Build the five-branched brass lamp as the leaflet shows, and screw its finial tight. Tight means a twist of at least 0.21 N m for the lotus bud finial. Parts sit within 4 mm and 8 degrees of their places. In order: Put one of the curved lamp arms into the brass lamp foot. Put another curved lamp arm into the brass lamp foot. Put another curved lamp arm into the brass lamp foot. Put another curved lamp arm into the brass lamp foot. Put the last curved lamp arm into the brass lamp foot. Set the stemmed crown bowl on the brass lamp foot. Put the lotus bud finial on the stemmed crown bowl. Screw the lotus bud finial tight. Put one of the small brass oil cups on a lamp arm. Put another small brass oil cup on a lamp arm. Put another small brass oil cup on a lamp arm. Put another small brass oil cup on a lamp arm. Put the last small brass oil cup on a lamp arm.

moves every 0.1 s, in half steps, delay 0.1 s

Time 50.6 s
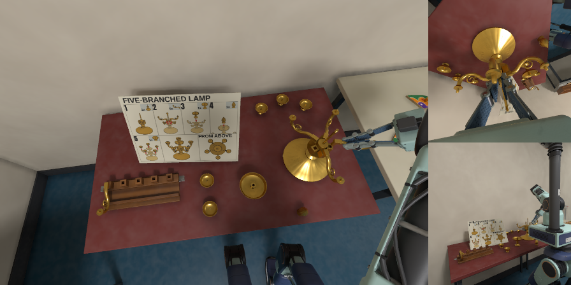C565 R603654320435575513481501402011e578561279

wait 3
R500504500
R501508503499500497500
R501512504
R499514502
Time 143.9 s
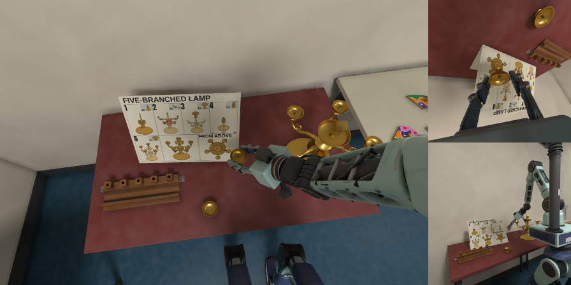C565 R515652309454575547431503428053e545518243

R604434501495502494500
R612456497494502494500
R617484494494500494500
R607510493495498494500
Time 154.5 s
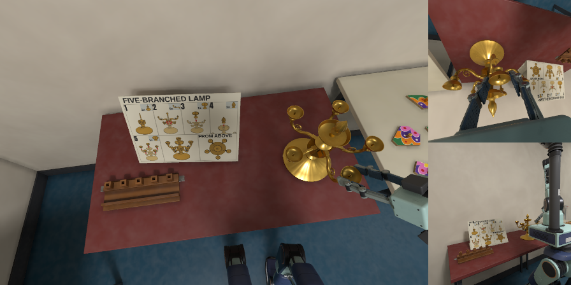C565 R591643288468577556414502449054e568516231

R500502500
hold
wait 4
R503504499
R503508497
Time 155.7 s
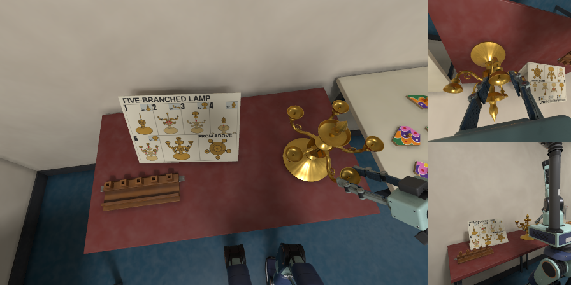C565 R591646288469577556414503449054e569518233

R500512500
R499510502
R500506500
hold
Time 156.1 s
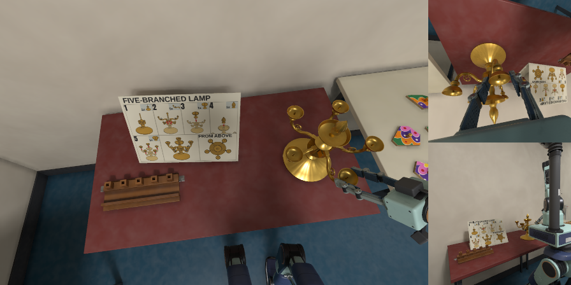C565 R591648288469577556414503449054e571519235

hold
R500504500
R500506500
R500506500
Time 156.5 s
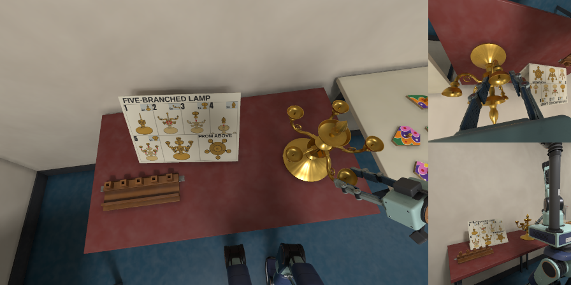C565 R591649288469577556414503449054e571519236

R500504500500500500522
hold
hold
R500500500
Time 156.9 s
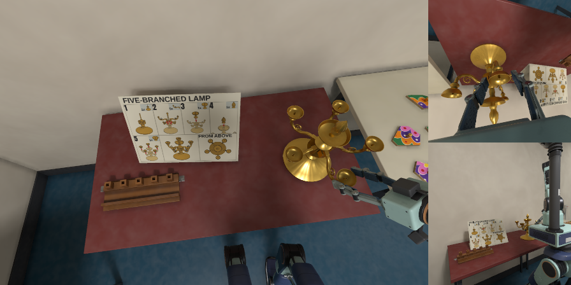C565 R591650288469577556414503449070e572520236

hold
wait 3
R504486495
R505468489
R509444484
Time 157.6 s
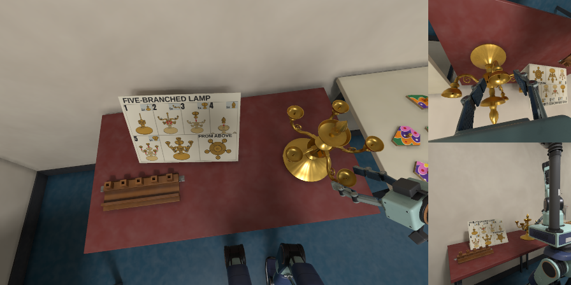C565 R592649288469577556414503449076e571519235

R513426479
R513414477
R513414479499500502500
R510434482
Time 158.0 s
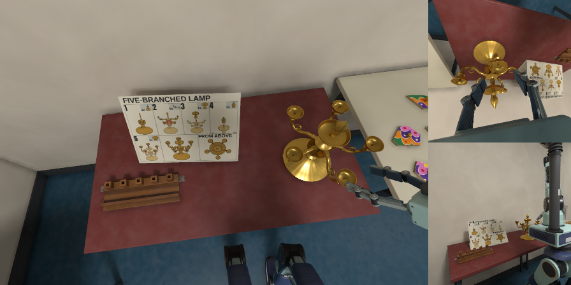C565 R595631283470577556414504449076e560512220

R507458490
R504478495
R503488499
hold
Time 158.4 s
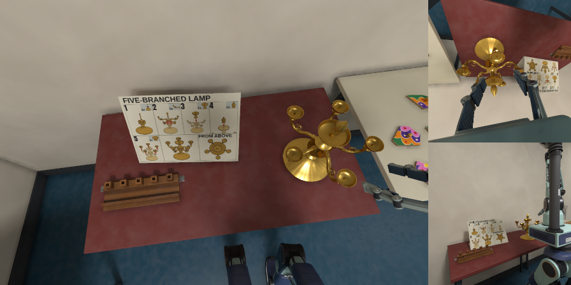C565 R596623281469577556414503449076e557511216

hold
R500500500
hold
hold
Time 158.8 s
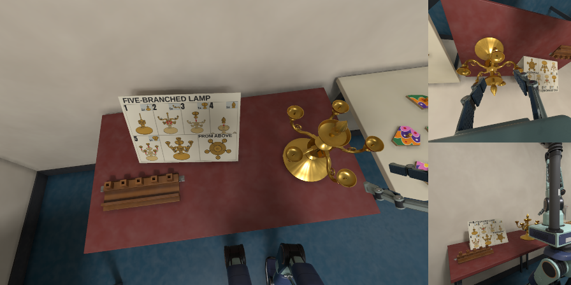C565 R596623281469577556414503449076e557511215

hold
hold
hold
hold
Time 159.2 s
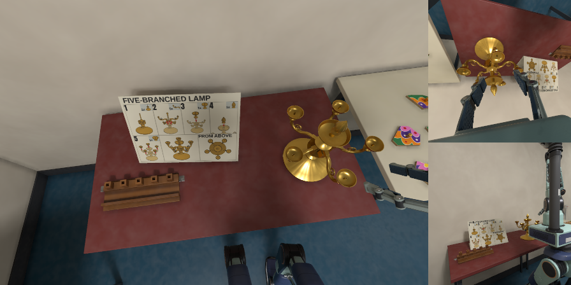C565 R596623281469577556414503449076e557511215

done
